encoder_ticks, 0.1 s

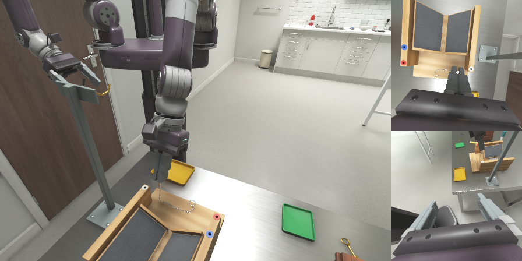R joints 50 24 27 130 64 50 -3, 286 -220 1118, 32 70 -64, 92 -39 3, 94. L joints -12 63 -1 83 26 16 135, 597 47 1011, 30 -19 -94, -53 -85 0, 5. Torso joints 889. Base. Camera 950 106 1377, -83 6 -56, 6 100 1
2621,2319,2352,3526,2780,2619,2016,94,1914,2770,2041,2994,2349,2233,3588,5,889,0,0,2048

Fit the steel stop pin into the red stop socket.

2622,2320,2352,3525,2779,2619,2017,94,1977,2792,2028,2948,2332,2278,3566,0,889,0,0,2048
